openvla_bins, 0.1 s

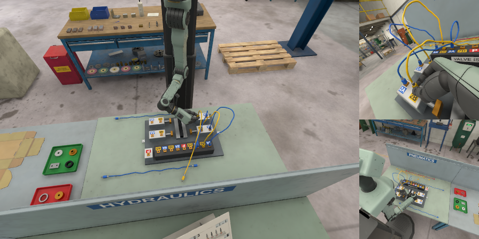R 123 -23 1223, 73 1 68, 45 74 -50, 0, tips 24 45 148, 23 71 151, 8 54 75, -14 52 67. Base. Camera 1033, -1 -62 -79

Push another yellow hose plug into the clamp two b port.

128 128 128 128 128 128 0 128 128 128 128 128 128 128 128 128 128 128 128 128 128 128
